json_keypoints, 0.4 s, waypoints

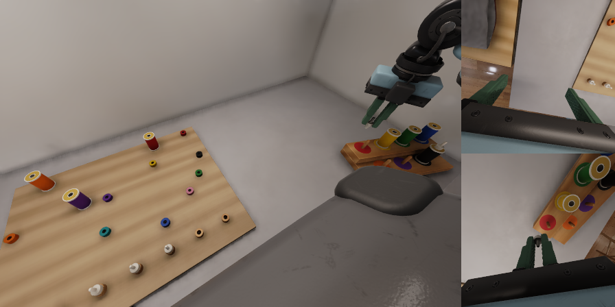R 329 -531 133, 0 1 -100, -88 -47 -1, 13. L 352 507 181, 0 0 -100, 0 -100 0, 110. Base. Head -30 50. Camera 207 -38 421, 56 -32 -77, -50 -87 0
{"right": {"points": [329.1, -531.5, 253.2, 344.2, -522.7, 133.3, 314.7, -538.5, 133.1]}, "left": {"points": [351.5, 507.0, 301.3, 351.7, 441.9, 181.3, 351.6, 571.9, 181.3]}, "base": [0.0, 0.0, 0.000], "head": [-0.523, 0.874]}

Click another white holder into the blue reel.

{"right": {"points": [272.7, -667.4, 269.0, 282.8, -664.7, 149.0, 263.3, -670.3, 149.0]}, "left": {"points": [351.6, 506.9, 301.0, 351.6, 441.9, 181.0, 351.6, 571.9, 181.0]}, "base": [-0.1, 0.0, 0.000], "head": [-0.522, 0.874]}
